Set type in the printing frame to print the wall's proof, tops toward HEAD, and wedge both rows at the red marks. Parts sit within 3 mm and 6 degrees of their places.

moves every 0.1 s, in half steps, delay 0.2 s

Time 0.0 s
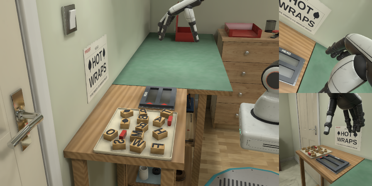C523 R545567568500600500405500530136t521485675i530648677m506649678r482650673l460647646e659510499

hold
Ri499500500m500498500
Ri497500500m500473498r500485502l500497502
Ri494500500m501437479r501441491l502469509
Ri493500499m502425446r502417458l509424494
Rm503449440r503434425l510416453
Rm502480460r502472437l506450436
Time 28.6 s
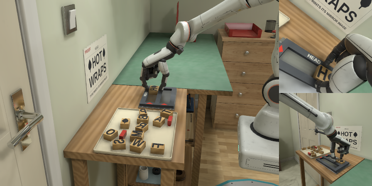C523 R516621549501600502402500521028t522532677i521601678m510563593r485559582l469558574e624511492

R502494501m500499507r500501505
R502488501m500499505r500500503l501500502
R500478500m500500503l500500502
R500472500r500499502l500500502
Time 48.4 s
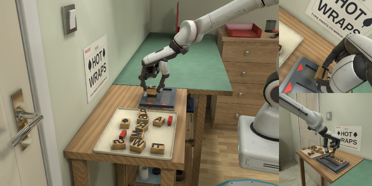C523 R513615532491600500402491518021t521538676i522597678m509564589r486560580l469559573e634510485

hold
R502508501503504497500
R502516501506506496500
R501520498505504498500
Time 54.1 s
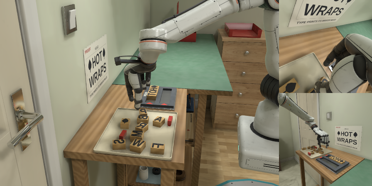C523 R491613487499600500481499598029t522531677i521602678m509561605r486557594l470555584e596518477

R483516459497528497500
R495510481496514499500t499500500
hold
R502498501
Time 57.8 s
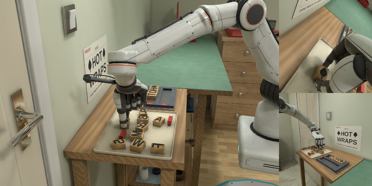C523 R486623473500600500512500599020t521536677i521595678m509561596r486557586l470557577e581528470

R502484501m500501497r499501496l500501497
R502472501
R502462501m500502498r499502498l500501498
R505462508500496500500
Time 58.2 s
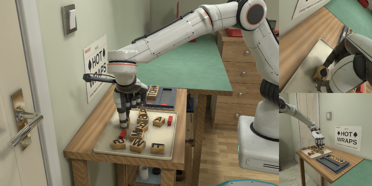C523 R486621473500600500512500599021t521536677i521595678m510562591r486558581l469559573e582527470

R511466517500488500500
R518474537502472501500
R531484559504452500500
R542492576504436500500
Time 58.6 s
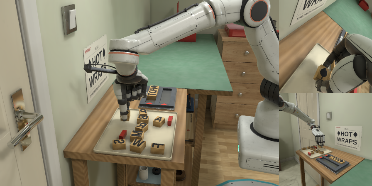C523 R487614476500600500505500600022t521536677i521595678m510563590r486560580l469560572e588523473

R547496584504430501500
R548498587505428504500
R549498585505428504500
R545498577505434504500
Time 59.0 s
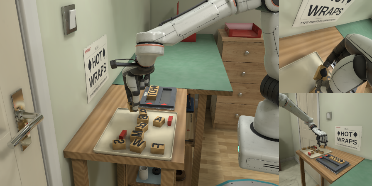C523 R495613493500600503458497591022t521536677i521595678m510563590r486560580l469559572e612512483

R541498567503446503500
R534498556502454505500t499508498m500501499r500501499
R529500552502458505500
R523500541501468503500
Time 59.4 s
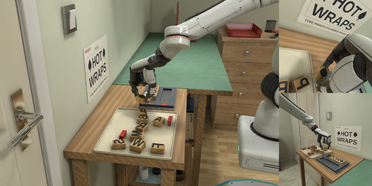C523 R503613508496600504422494562022t521536677i521595678m510563590r486560580l469559572e632510487

R516500530501478503500
R513500527501480503500
R514500525499482502500
R514500525499482502500
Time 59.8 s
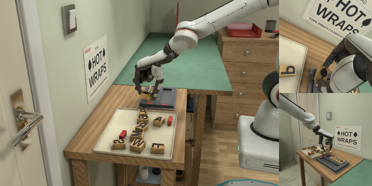C523 R507613516493600504410492542022t520536676i521595678m510564589r486561579l469560572e637510485

R512502524500482500500
R512502524502480501500
R513504522499480502500
R512504520499484502500
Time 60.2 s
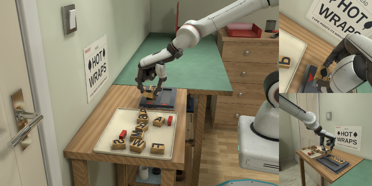C523 R510614521492600504405491529022t520536676i521595678m510564589r486561579l469560572e637510485

R506502513
hold
hold
Rt501507499
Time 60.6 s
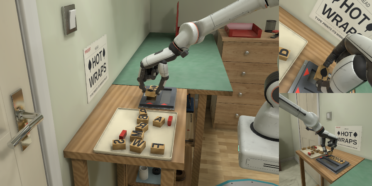C523 R511614525491600503402490520022t520536676i521595678m510564589r486561579l469560572e637510484

hold
hold
R501500498
hold
hold
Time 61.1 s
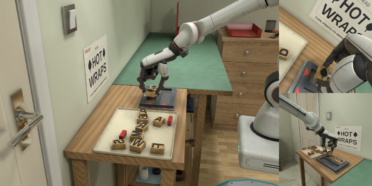C523 R511614525491600503403490520022t520536676i521595678m510564589r486561579l469560572e637510484

R501508503
R501516503498498499500
R501520503
R501518503
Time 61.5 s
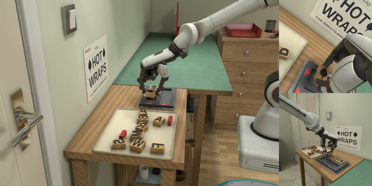C523 R511617525491600502402491520022t520536676i521595678m510564589r486561579l469560572e635510485

R502514501
R503508499
R507502498
R511500498
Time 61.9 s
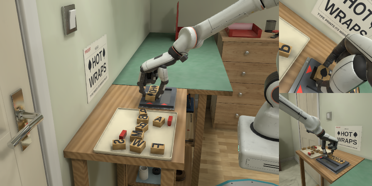C523 R511620525491600502402491519022t520536676i521595678m510564589r486561579l469560572e634510486

R504502500498500493500
R497508501497500486500
R495508502498500484500
R497504501498500489500
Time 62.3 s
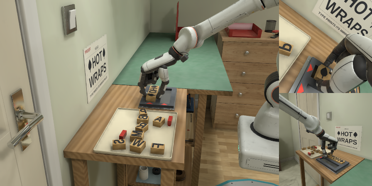C523 R512620525496600501402495519021t521538676i521597678m510564589r486561579l469560572e632510486

R500502506
R500502511
R501500509
R501498503500500500500
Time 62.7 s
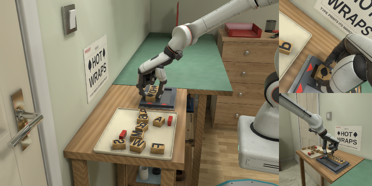C523 R511621526501600500402501519021t521537676i521596678m510564589r486561579l469560572e629510488

hold
hold
Rt501505499i501494499
Rt500502500i500498500
